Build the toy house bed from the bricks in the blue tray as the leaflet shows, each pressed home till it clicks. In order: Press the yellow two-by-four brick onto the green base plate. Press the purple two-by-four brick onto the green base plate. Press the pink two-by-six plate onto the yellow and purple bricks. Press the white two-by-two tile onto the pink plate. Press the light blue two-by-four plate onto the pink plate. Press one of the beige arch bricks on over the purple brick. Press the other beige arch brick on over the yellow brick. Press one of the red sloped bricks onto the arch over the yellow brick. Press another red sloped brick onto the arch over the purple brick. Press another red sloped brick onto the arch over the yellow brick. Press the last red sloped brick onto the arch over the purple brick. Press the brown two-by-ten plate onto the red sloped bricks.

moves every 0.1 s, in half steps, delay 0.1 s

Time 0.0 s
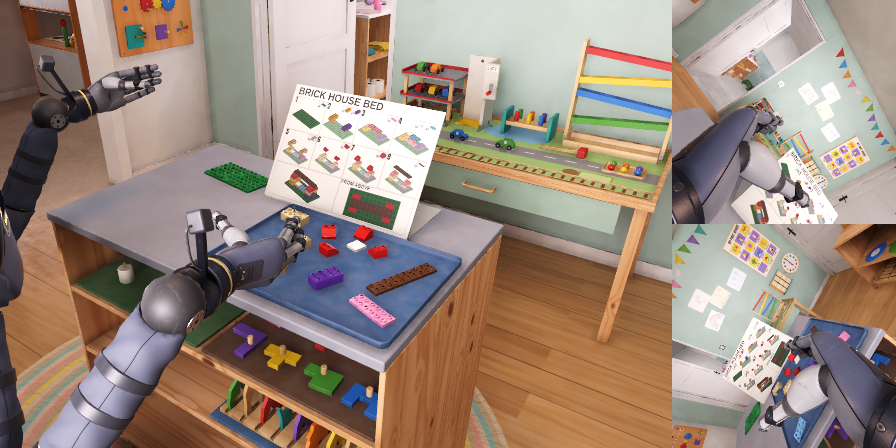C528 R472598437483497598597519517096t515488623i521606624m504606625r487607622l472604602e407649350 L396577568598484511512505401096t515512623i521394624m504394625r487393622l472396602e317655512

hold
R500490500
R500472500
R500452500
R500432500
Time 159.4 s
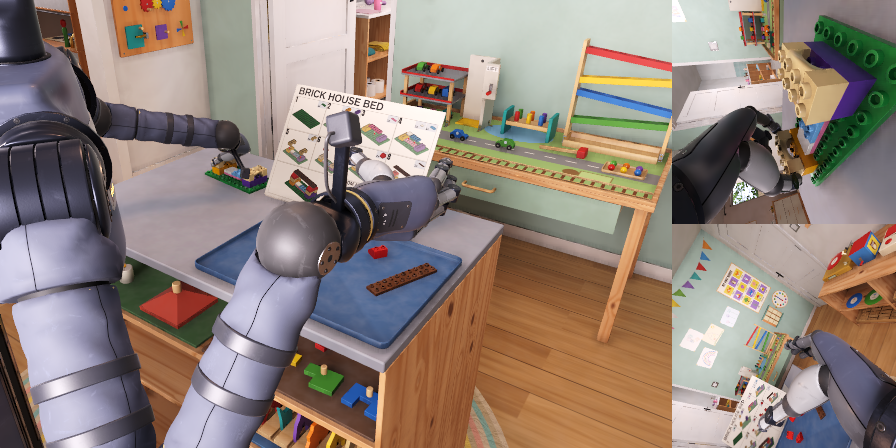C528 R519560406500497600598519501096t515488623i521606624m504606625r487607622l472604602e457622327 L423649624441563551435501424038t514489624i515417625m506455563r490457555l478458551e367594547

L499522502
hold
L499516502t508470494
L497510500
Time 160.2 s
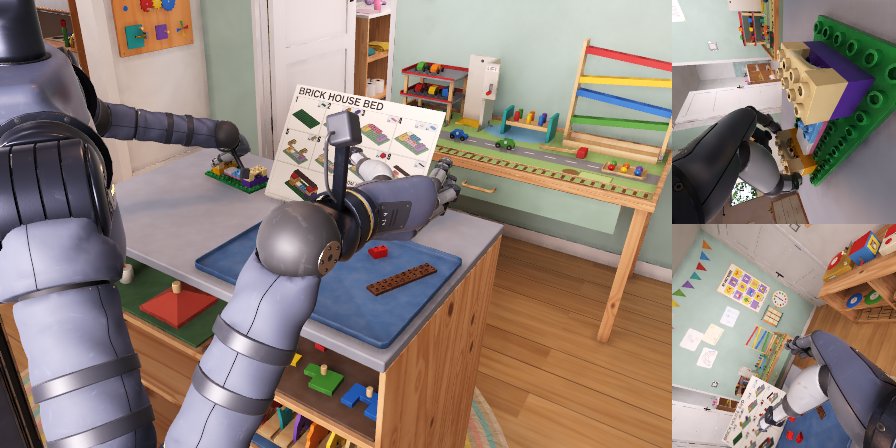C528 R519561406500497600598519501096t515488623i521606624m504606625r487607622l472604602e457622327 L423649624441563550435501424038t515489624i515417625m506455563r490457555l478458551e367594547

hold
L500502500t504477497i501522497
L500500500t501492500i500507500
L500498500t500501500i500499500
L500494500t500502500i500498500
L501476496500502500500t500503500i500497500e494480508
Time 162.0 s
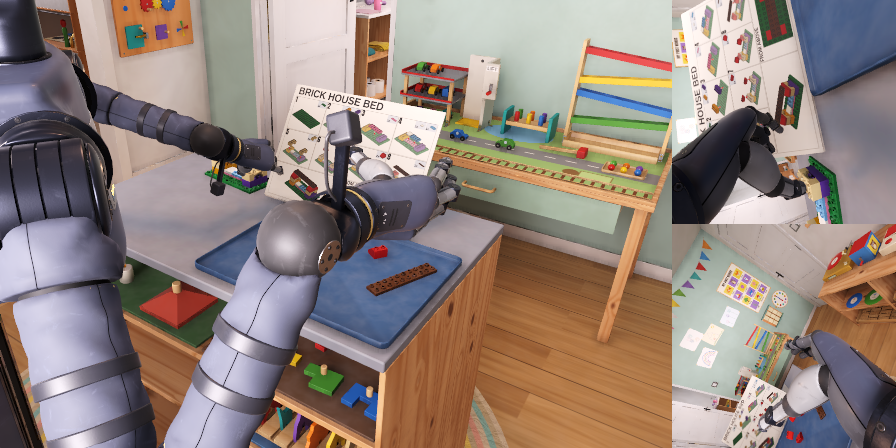C528 R519560406500497600598519501096t515488623i521606624m504606625r487607622l472604602e457622327 L459638570501564577400500501053t515500624i515407626m506457574r490459565l478461559e359585549

L571510390500554500500
L571510390500554500500
L570512392498554499500
L571514393498554499500
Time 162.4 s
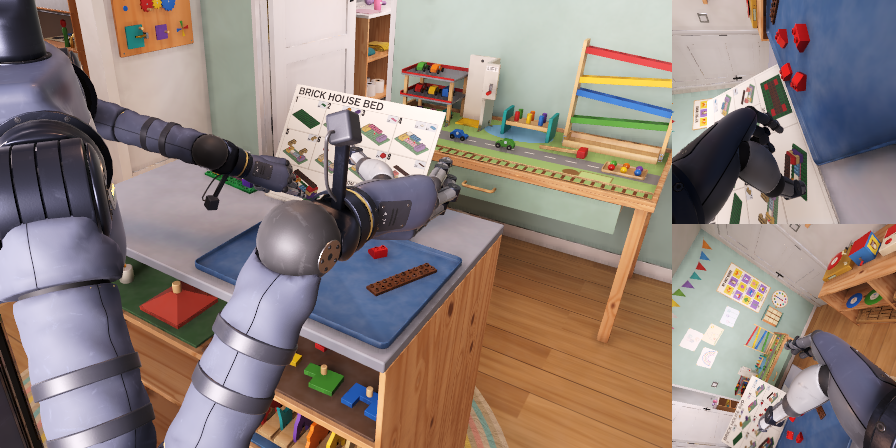C528 R519560406500497600598519501096t515488623i521606624m504606625r487607622l472604602e457622327 L474639548527564572407499535053t515500624i515407626m506457574r490459566l478461559e364593547

L572514396498554499500
L568514400498550499500
L562514411499546502500
L547510432499536502500
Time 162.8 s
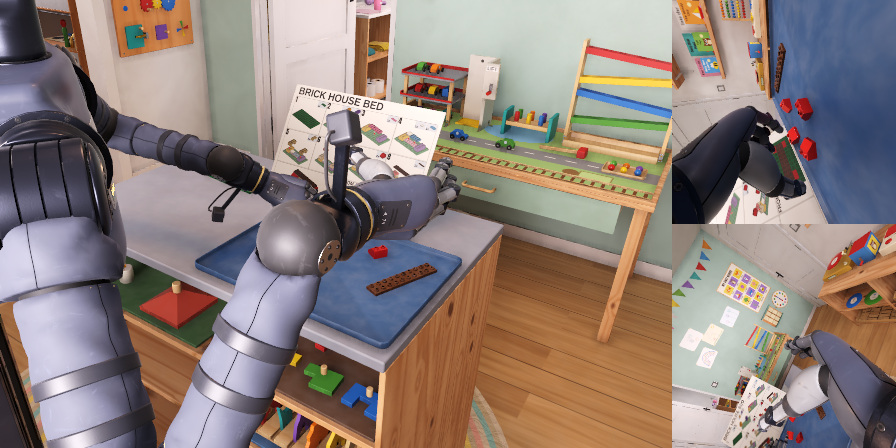C528 R519560406500497600598519501096t515488623i521606624m504606625r487607622l472604602e457622327 L490642525552564556427500568053t515500624i515407626m506457574r490459566l478461559e375600546

L530506458498522499500
L515504479498512499500
hold
hold
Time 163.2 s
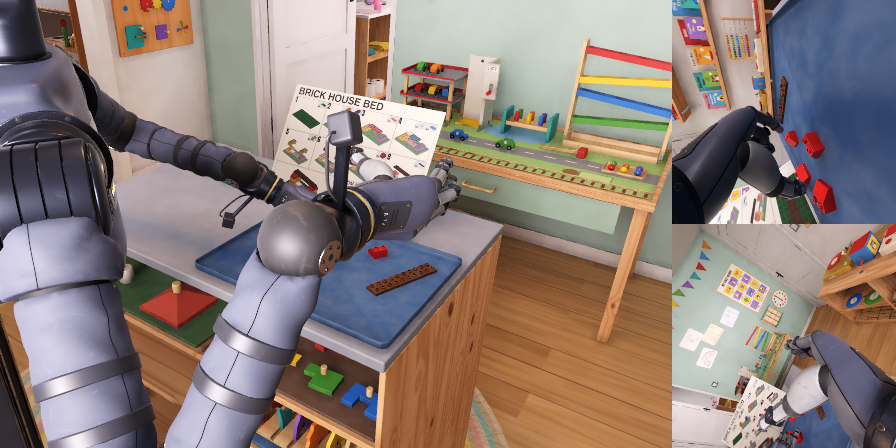C528 R519560406500497600598519501096t515488623i521606624m504606625r487607622l472604602e457622327 L497644514562564545441500581053t515500624i515407626m506457574r490459566l478461559e384601547

hold
Lt500495500i500504500
Lt500488500i500511500
Lt500488500i500511500
Lt500489500i500511500
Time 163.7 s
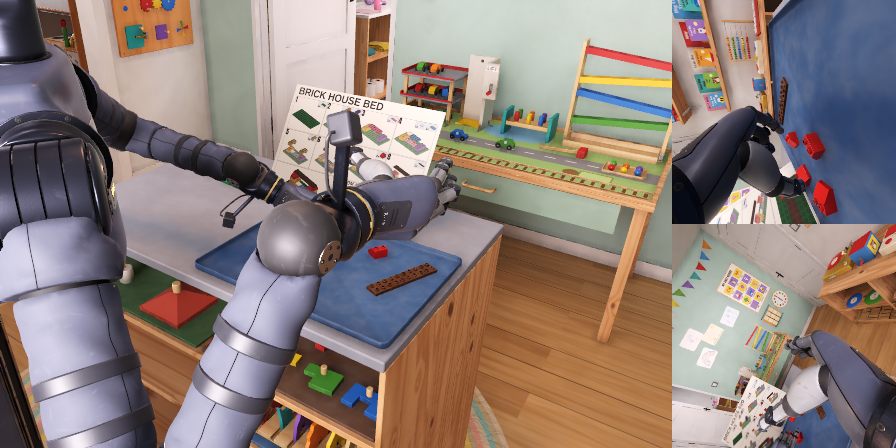C528 R519561406500497600598519501096t515488623i521606624m504606625r487607622l472604602e457622327 L497644514562564545441500581046t515495624i515412626m506457574r490459566l478461559e384601547

Lt500492500i501508500m500500499
Lt500499500i500502500m500500501
Lt500496499i501507499m500499500
Lt499500500i500499500m500500501
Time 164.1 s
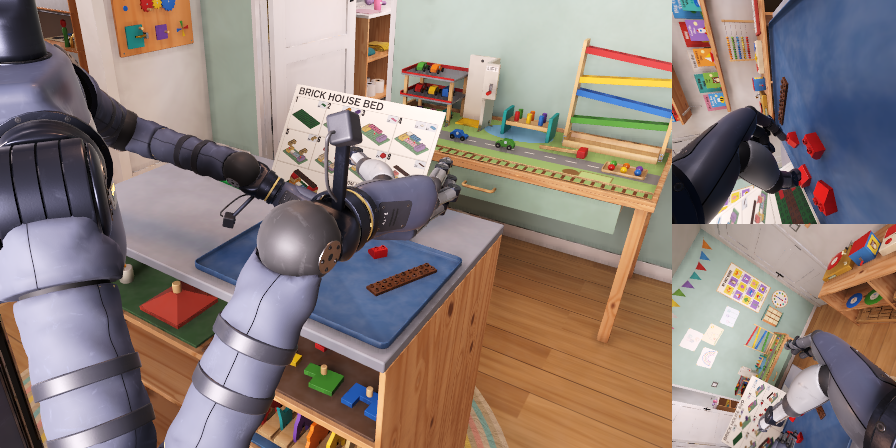C528 R519560406500497600598519501096t515488623i521606624m504606625r487607622l472604602e457622327 L497644514562564545441500581029t515484624i515423626m506457574r490459566l478461559e384601547

hold
Lt500501500
hold
hold
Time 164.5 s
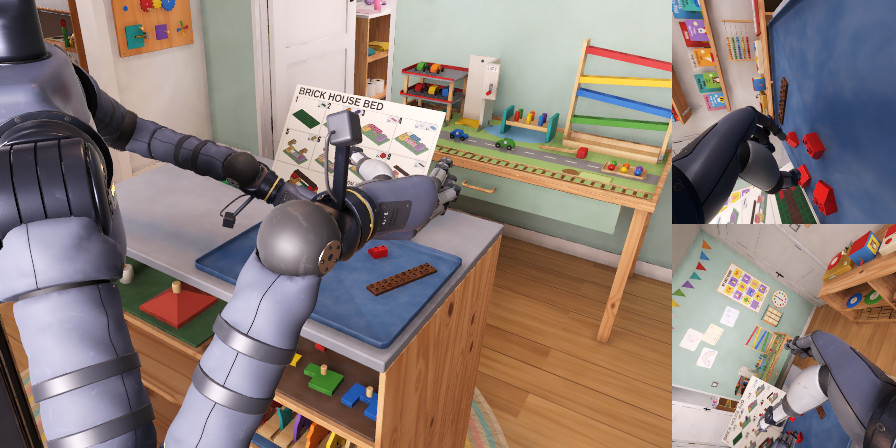C528 R519560406500497600598519501096t515488623i521606624m504606625r487607622l472604602e457622327 L497644514562564545441500581029t515484624i515422626m506457575r490459566l478461559e384601547

L498520499
L498542499
L500548497
L500542500
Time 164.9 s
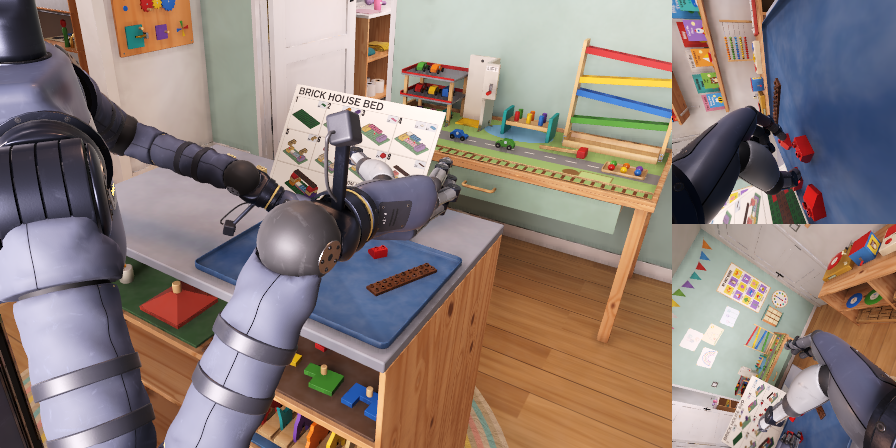C528 R519560406500497600598519501096t515488623i521606624m504606625r487607622l472604602e457622327 L497650514562564545441500581029t515484624i515422626m506457575r490459566l478461559e383603545

L498526499
hold
hold
hold
Lt500492501i500509500
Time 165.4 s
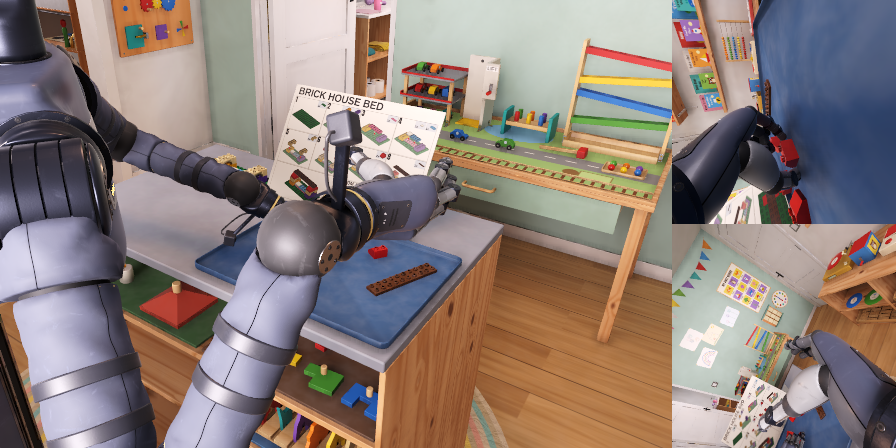C528 R519560406500497600598519501096t515488623i521606624m504606625r487607622l472604602e457622327 L497654513562564545441500581029t515484624i515422626m506457575r490459566l478461559e383606543

Lt500488501i500512500
Lt500488500i500513500
Lt500488500i500512500
Lt501495498i501507498m500500499
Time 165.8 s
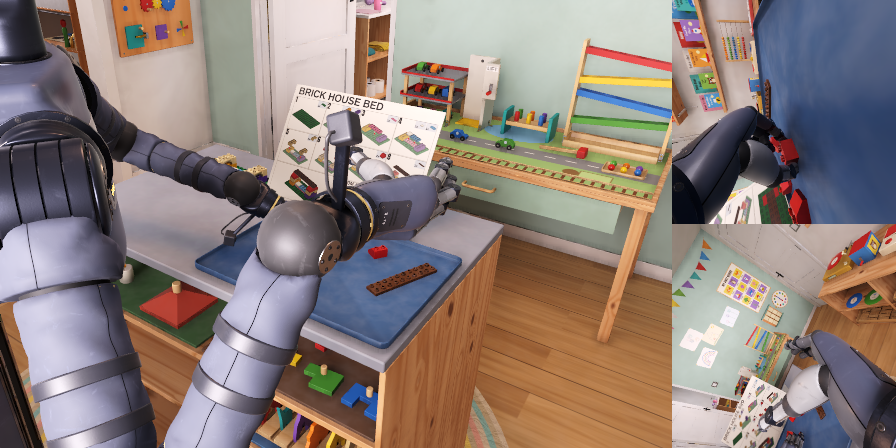C528 R519560406500497600598519501096t515488623i521606624m504606625r487607622l472604602e457622327 L497654513562564545441500581015t515475625i515432627m506457575r490459566l478461559e383606543

Lt501486495i502515494m500500497r500500497l501499498
Lt502477491i504523490
Lt502475492i503522492m500500497r500500497l501499497
L500492500t502475492m500500497r500500497
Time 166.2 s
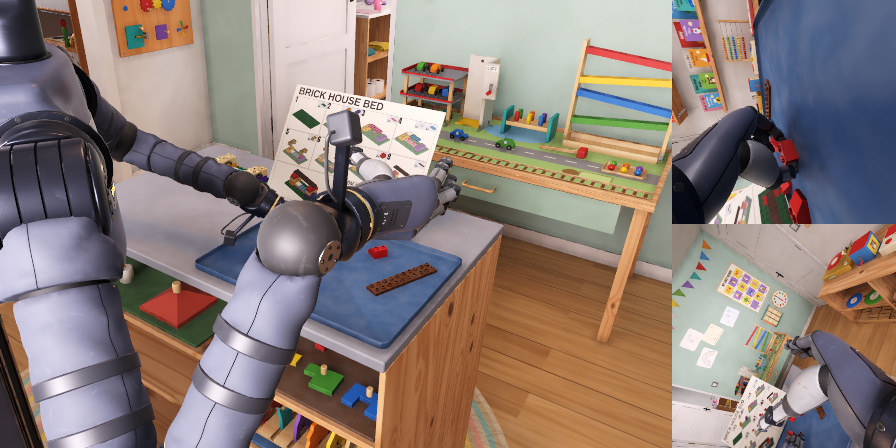C528 R519560406500497600598519501096t515488623i521606624m504606625r487607622l472604602e457622327 L497654513562564545441500581014t515475624i515434625m506457572r490459563l479460557e383606543

L500478500m500500497l500500498
L500468500m500500497r500500497l500500498
L500466500i504522492m500500497l500500498
L500474500m500500497r500499497l500499498
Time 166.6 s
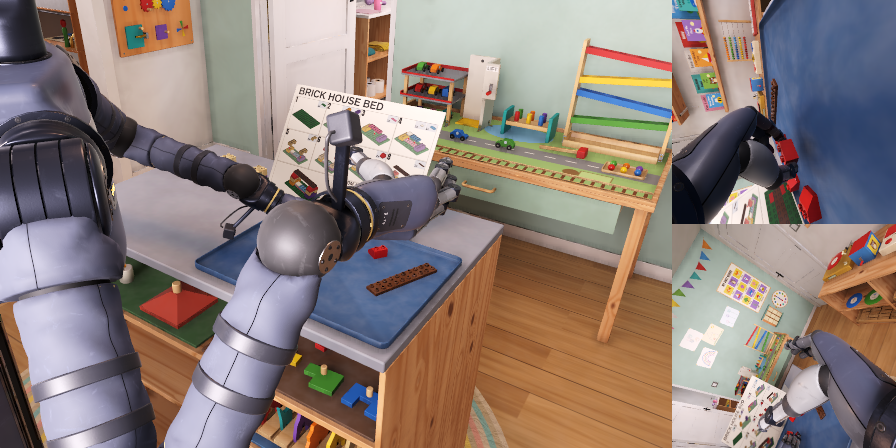C528 R519560406500497600598519501096t515488623i521606624m504606625r487607622l472604602e457622327 L497649513562564545441500581014t515474624i515434625m507456568r490459560l479460555e383604545

L500488500
L502496501m500500497r500499497l500499498
hold
L500500500
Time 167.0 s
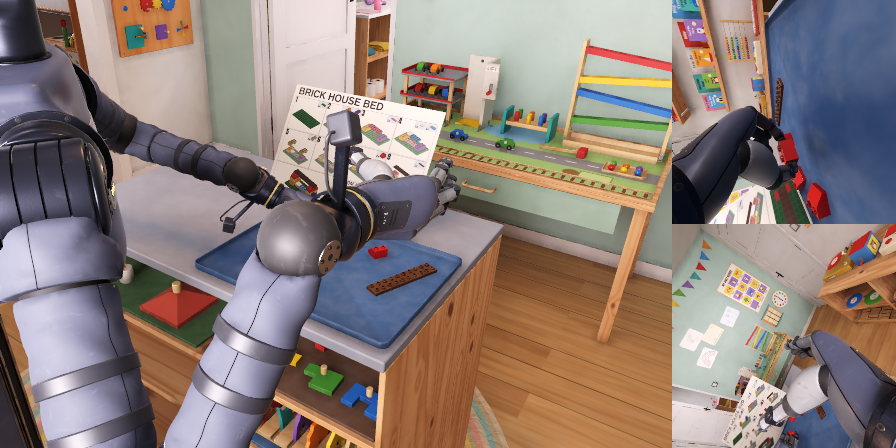C528 R519560406500497600598519501096t515488623i521606624m504606625r487607622l472604602e457622327 L497647514562564545441500581014t515474624i516434625m507456565r490458557l478459552e383602546

L494498508m500499498r500499499l500499499
L484494526500498500500
L468490551500496500500
L449486580500496500500
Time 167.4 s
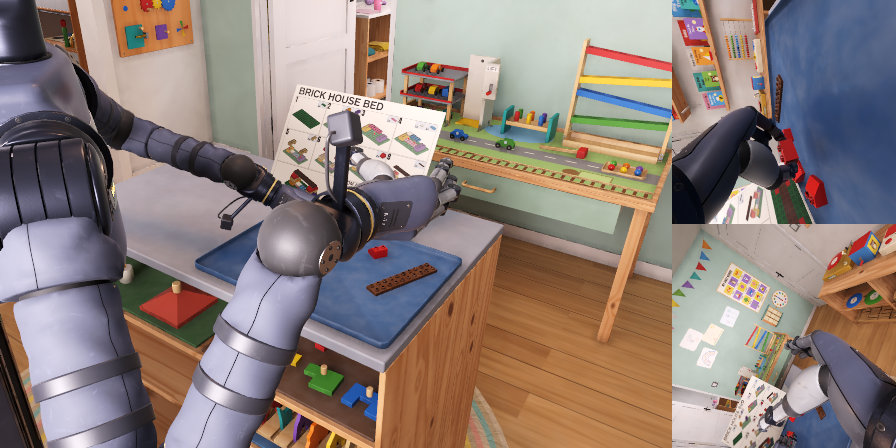C528 R519561406500497600598519501096t515488623i521606624m504606625r487607622l472604602e457622327 L495646517562564545441500580014t515474624i516434625m507455563r490458556l478458551e381600547

L435484597500494500500
L431482604500494500500
L431482607500494500500
L432484610500494500500
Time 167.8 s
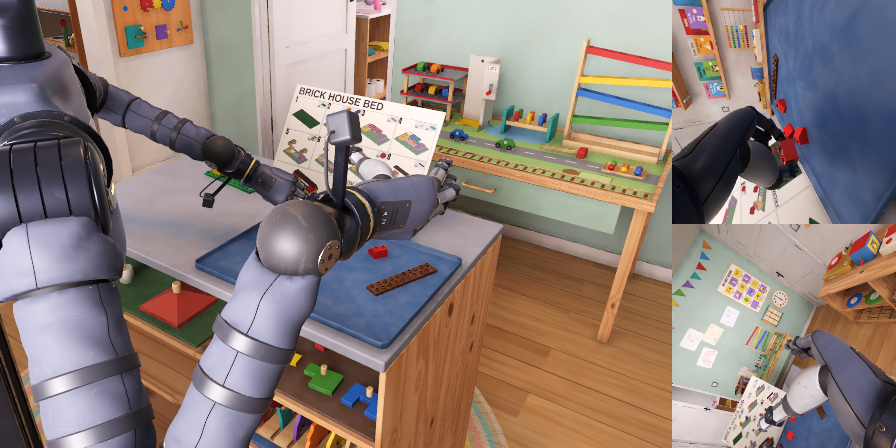C528 R519560406500497600598519501096t515488623i521606624m504606625r487607622l472604602e457622327 L481642539560564548437500578014t515474624i516434625m507455562r490458556l478458551e368583552

L439488598500494500500
L453490578
L461492562500496500500
L463492560500496500500
